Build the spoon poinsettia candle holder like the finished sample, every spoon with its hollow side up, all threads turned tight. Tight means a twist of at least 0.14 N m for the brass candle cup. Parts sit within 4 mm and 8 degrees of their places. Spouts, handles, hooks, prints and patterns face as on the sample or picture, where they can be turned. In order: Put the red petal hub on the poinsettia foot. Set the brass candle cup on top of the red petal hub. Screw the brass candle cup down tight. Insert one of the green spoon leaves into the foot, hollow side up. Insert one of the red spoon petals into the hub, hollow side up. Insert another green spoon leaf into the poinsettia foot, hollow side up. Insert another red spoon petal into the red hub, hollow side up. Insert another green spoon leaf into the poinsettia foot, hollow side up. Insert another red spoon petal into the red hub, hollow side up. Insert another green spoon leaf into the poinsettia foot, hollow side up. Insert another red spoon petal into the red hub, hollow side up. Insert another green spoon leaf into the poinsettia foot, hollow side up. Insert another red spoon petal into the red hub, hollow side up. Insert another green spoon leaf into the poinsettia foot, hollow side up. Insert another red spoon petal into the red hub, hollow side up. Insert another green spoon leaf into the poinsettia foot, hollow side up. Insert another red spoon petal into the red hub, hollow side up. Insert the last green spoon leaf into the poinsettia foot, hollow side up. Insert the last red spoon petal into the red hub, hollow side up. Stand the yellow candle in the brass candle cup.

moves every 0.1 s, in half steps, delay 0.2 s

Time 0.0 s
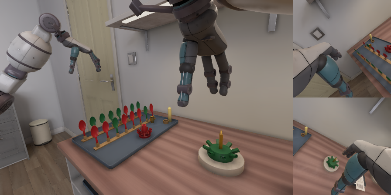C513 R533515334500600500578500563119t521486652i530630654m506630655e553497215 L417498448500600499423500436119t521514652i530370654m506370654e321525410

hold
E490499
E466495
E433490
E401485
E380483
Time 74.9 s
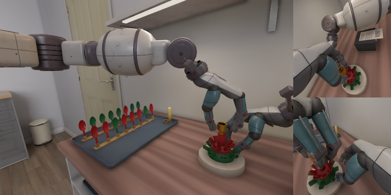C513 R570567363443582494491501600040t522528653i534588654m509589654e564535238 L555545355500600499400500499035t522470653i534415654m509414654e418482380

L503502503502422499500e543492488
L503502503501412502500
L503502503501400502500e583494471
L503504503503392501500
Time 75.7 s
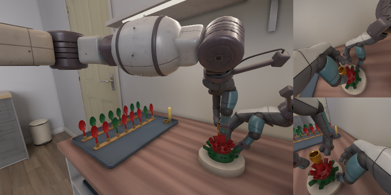C513 R570567363443582493491501600040t522528653i534588654m509589654e563535238 L555545355502600499486499401035t522470653i534415654m509414654e446482370

L501496504502416506500e580426443
L499502503501446504500e552454460
L501498504501476504500
hold
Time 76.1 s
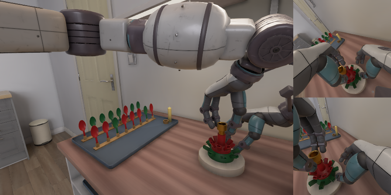C513 R570567362443582493491501600040t522528653i534588654m509589654e563535238 L555546355501600500548499412035t522470653i534415654m509414654e460472361

hold
Rt492498499 Lt500501500i500499500
L503502501500500500500t500497500i500503500m500504500
Lt500493500i500504500m501505500e503486497
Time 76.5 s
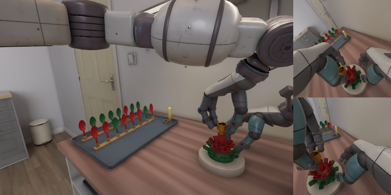C513 R570567363443582493491501600040t522528653i534588654m509589654e563534238 L555545355500600500557500418036t522470653i534414654m509414654e463469358

L503504503t500491500m501505500
Rt492499500 Lt500497500i500504500m500505500
L503502503t500503500i500504500m500504500
Li500504500
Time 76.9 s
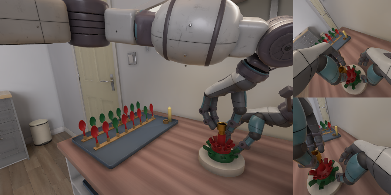C513 R570567363443582494491501600040t522528653i534588654m509589654e563535238 L555545355500600500557500418025t522464653i534418654m509419654e463467358

Lt500492499m500503499
Lt502477494i498507497m499509496
Lt503465488i498513495m499515493
Li498513495m499515493
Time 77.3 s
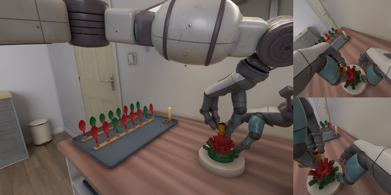C513 R570567363443582494491501600040t522528653i534588654m509589654e563535238 L555545355500600500557500418021t522464653i534423654m509423654e463467358

Rt491499500 Lt503471489i498512496
Lt502473490m499514494
Lt502475492i498510497m499512495
Rt491499500 Lt501478493i499508498m499511496
Lt501480494i499507498m499510496
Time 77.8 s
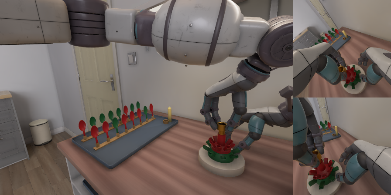C513 R570567363443582494491501600040t522528653i534588654m509589654e563535238 L555545355500600500557500418017t522461653i534424654m508424654e463467358

Lt501482494i499506498m500509496
Rt491499500 L499502504500518500500t500484495i499505498m500508497e487476506
L499502504500548500500t500485496i499505499m500507497e471458515
L500502506500576500500
L500502506498594501500m500508497
L501502504498604501500
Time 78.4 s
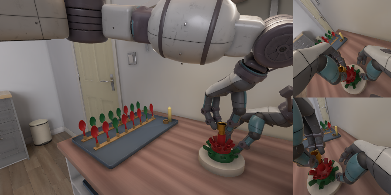C513 R570567362443582493491501600040t522528653i534588654m509589654e564535238 L555545355500600500543500410018t522462653i533424654m509424654e461463359

L501502504500606500500
Rt492498500 L501502504499606498500t500486496i499504498m500507497e399496551
L501502504497606499500t500487497i499503499m500506498
L501502504497600499500t500488497e409506538
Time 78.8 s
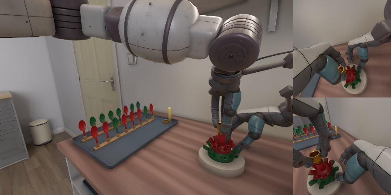C513 R570567363443582494491501600040t522528653i534588654m509589654e563534238 L555545355499600501471500404018t522462653i533424654m509424654e444460369

L502502506497592497500t500487496
Rt492498500 L501502504497584497500e442508521
L501502504497572499500
L503502503497562499500t500488497
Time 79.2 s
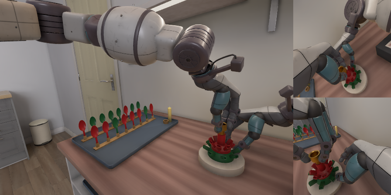C513 R570567363443582494491501600040t522528654i534588654m509589654e563535238 L555545355499600501415500448018t522462653i533424654m509424654e427460376

L503502503497558499500
Rt492497499 L503502503497558499500e487524506
L503502503497556499500
L505502503497556499500e498574507
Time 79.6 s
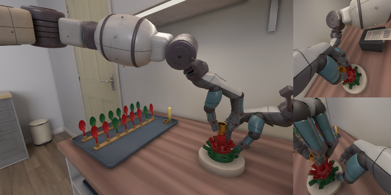C513 R570567363443582494491501600040t522528654i534588654m509589654e564535238 L555545355499600501400499494018t522462653i533423654m509424654e421463378

L504502501498558501500e506604504
L503502503500558500500t497488497m500505498e514606498
L503502503500560500500
L503502501498546501500t495489497m500504498
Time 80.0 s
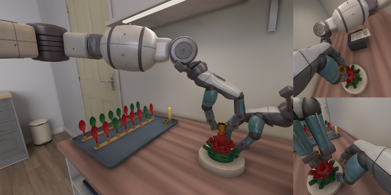C513 R570567363443582493491501600040t522527653i534588654m509589654e563535238 L555545355500600500409500541018t524462653i533423654m509424654e422482379

Rt492499500 L504502499498522501500i500504499
Lt494490497
hold
Lt494491497m500503499
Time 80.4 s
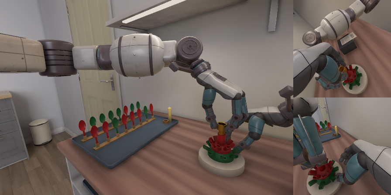C513 R570567363443582494491501600041t522527653i534588654m509589654e563535238 L555545355501600500422501563018t524462653i533422654m509425654e425488378

Lt497496499i500502500m500502500
L503502497t501500500i500499500m501500500
Lt501500500m500499500
Rt492499500 L502504499501500502500t500499500i500498500
Lt499499500i500498500m500499500
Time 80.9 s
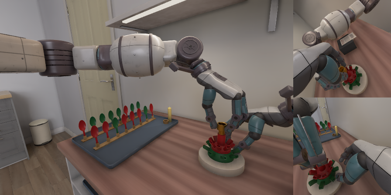C513 R570567363443582494491501600040t522528653i534588654m509589654e563535238 L555545355501600500422501563020t525464654i534423654m509424655e425488378

Lt499500500i500498500m500498500
L503504501500482500500t499504499i500495500m500493499
L503502503500456500500t498506499i500494500m500490500
L503502503500438500500t497506499m500493500e464458512
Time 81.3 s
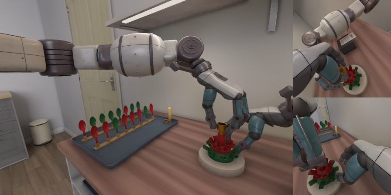C513 R570567363443582494491501600040t522528653i534588654m509589654e563535238 L555545355500600500421500562024t524466654i534420654m509422654e425487378

L503500501500436500500t498502500
L503502501499438498500t499499500
L503502501499436498500e490476503
L503504501500436500500
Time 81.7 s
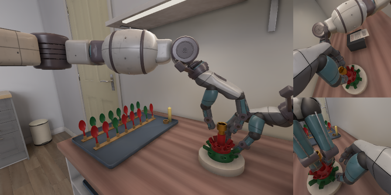C513 R570567363443582494491501600040t522528653i534588654m509589654e563535238 L555545355499600500404499528037t522472653i534414654m509414654e420480380

L503502501500436500500
L503500501500432500500
Rt491499500 L503502501500424500500e532488490
L503502503502418499500
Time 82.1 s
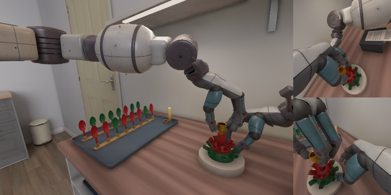C513 R570567363443582493491501600040t522528653i534588654m509589654e564535238 L555545355500600500402500481035t522470653i534414654m509414654e420476380

L506502504503410501500e567494479
Rt492499500 L503508501501404502500
L505504503503400503500e591502464
L503502503503402503500
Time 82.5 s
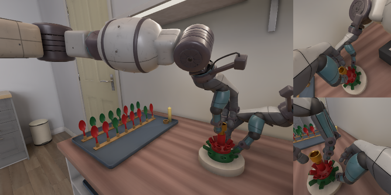C513 R570567363443582494491501600040t522528653i534588654m509589654e563534238 L555545355501600499430500429035t522470653i534414654m509414654e429475377

L503502501503416503500e585506458
L501502502501434504500
L501502502501460504500
hold
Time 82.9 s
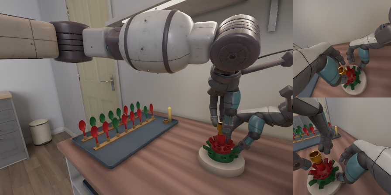C513 R570567363443582493491501600040t522528654i534588654m509589654e563534238 L556545355502600500497500400035t522470653i534414654m509414654e449477368

hold
Rt492498500 Lt500499500m500501500
Lt500496500i500504500m500504500
L501504502t500492500i500507500m500508500
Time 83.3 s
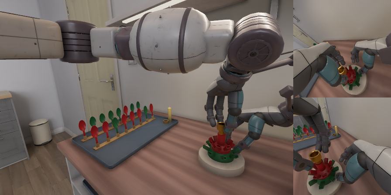C513 R570567363443582493491501600040t522528654i534588654m509589654e563534238 L555545355500600500509500400035t522470653i534414654m509414654e451478367

Lt500490500i500510500m500510500
Rt492497499 Lt500498500i500501500m500501500
Lt501488497i499503499m500502498
Lt502475491i498508496m499508495
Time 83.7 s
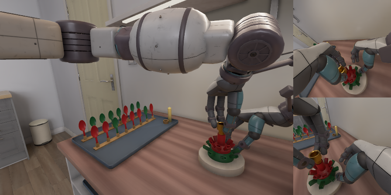C513 R570567363443582494491501600039t522528654i534588654m509589654e563534238 L555545355500600500509500400021t522464654i534422654m509423654e451478367

Lt503467487i498514495m499513494
hold
L502500506500502500500t503468487i498515495m499514494
L502500506500516500500
L502500506500534500500e468488519
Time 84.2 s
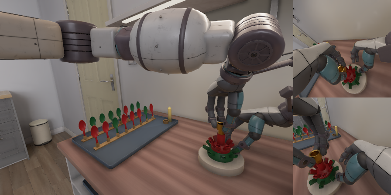C513 R570567363443582494491501600039t522528653i534588654m509589654e563535238 L555545355500600500509500400017t522460652i533423653m508423652e451478367

L502500506500548500500m500514495
Rt491496500 L503500503500556500500e446488528
Rt491496501 L503500503497560499500
L504500501497560499500e443490525
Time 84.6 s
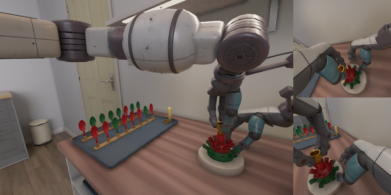C513 R570567363443582494491501600040t522528653i534588654m509589654e564535238 L555545355500600501482501402016t525460652i533422654m508425653e443476371

L504500499499552498500t497469487i498517494m500511495
L506500498500540500500
Rt493499499 L504500499498522501500
Lt494470488i498518494
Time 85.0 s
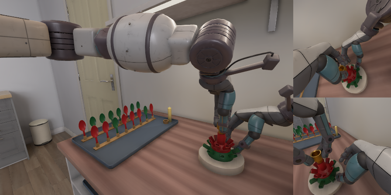C513 R571567363443582494490501600042t521526654i534588654m509589654e563534238 L555545356500600501448501414015t528459652i533421654m508426653e435474375

Rt494500499
Rt494500500
Lt496478492i498514496m500508496
Rt494501500 L507500502t498492498i499505499m500503499
L508502506t500501500i500500499m501500500
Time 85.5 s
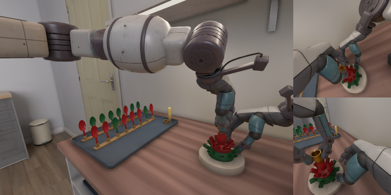C513 R571567363443582493490502600042t521526653i534588654m509589654e564534238 L555545356500600501441500420015t528459652i533421654m507425653e432475376

Rt494501500 Li500499500m500499500
Lt500500499
Li500498500m500498500
L503504503500496500500t500501499i500497500m500497500
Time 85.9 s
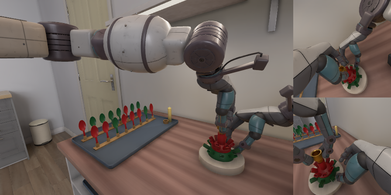C513 R571567362443582493490501600041t521527653i534588654m509589654e563534238 L556545356500600500440500420019t528462653i533421654m507424653e432475376

Rt494501500 L503504503500472500500t497506500i500493500m501492500
L503504503500446500500t495508501m502490501e548500480
L503504503500424500500t494506501i500497500m502494501
Rt495501499 L501504504501412502500m501498501e578508462
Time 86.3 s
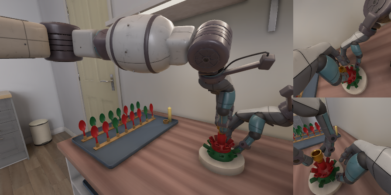C513 R571567362443582493490502600041t521527654i534588654m509589654e564534238 L556545356500600500451500413029t527466652i533415654m507418653e434475375

L501504502501422502500t498500500
L501502502501440502500
L501504502501464502500
Rt494501500
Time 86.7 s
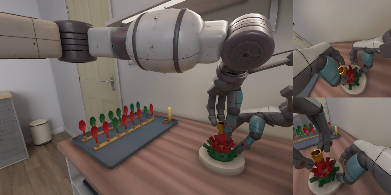C513 R571567362443582493490501600040t522527653i534588654m509589654e564534238 L556545356501600500510500400036t522470653i533414654m509414654e450478367

L501504502
hold
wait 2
Lt500497500i501502500m500503500
Lt500494500i501505500m500506500
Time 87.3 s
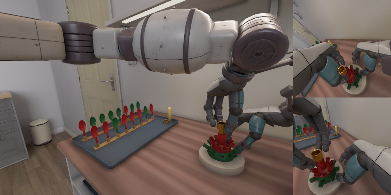C513 R571567362443582493490501600041t522527653i534588654m509589654e564534238 L556545356500600500516500401035t522470653i533414654m509414654e452479366

Rt494502500 Lt500491500i500508500m500509500
Lt499491500i500510500m500505500
Lt499502500i500503500m500505500
Li500504500m501500500
Lt501487497i499504499m500506498
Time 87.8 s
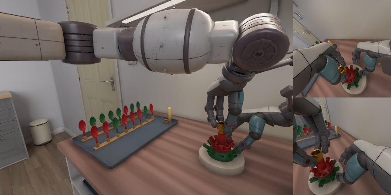C513 R571567362443582493490501600040t522528653i534588654m509589654e564534238 L556545356500600500516500401021t522463653i534422654m509422654e452479366

Lt503472492i498510497m499511495
Lt503472491i498510496m499512495
Lt503473491i498512496
Lt503472490i498513495m499513494
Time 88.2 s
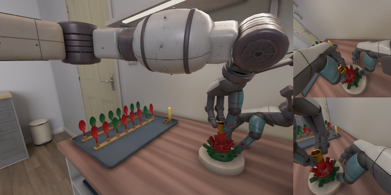C513 R571567362443582493490501600040t522528654i534588654m509589654e564534238 L556545356500600500516500401018t521462653i534424654m509423654e452479366

L502502506m499514494
hold
Lt504470488i498513495
Lt504468487i497514495m499515493
Lt504468488
hold
Rt494500499
L501502504500510500500t504470488i498513495m499514493e493490504
L501502504500530500500e475484514
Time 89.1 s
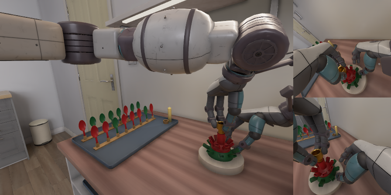C513 R571567362443582493490501600040t522528653i534588654m509589654e564535238 L556545356500600500516500401017t521461653i533424654m508424654e452479366

L501502504500548500500t503471489m500513494
L501502504500560500500
L503502501498562501500t500470488i498516494m500514494e444490528
Rt494500500 L504502499498554501500
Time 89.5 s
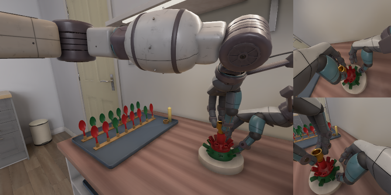C513 R571567362443582493490501600040t522528653i534588654m509589654e563534238 L555545356500600501491501400016t524460653i533423654m508425653e448477369

L506502498499538498500t496469487i498518493
L506502498499518498500t495468487i498519493
Rt494501500 Lt494468487
hold
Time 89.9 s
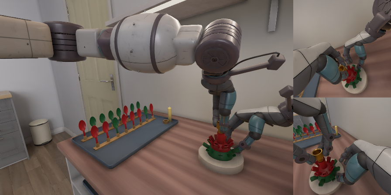C513 R571567363443582493490501600041t521527653i534588654m509589654e564535238 L555545357500600501459501409015t528459652i533422654m508426653e437476374

Rt494502500 Lt493469487
Rt494499500i500502500m500502500 Lt496484495i499510497m500506497
Lt501500500i499500500m500501500
Rt494498500i500502500 Lt500501500i500499500m500499500
hold
Rt494498500 Lt499500500i500500499m500499500
